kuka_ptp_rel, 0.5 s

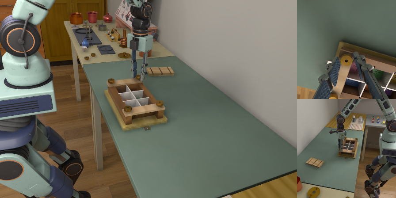R joints -4 30 14 112 -12 39 -7, 465 115 91, 0 -1 -100, 54 -84 1, 36. Torso joints 372. Base. Camera 98 -816 564, 36 78 -51, 92 -38 6

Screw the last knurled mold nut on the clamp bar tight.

PTP_REL {A1 12.38, A2 2.50, A3 15.46, A4 0.22, A5 -12.31, A6 2.21, A7 -49.26}
